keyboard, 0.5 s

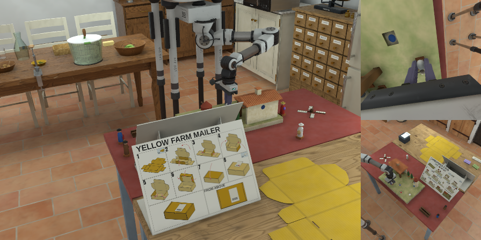R 206 801 1709, -1 100 1, -37 -1 93, 17. Base. Camera 847, -2 46 89, 100 5 0

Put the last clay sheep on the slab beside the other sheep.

> f1 z15
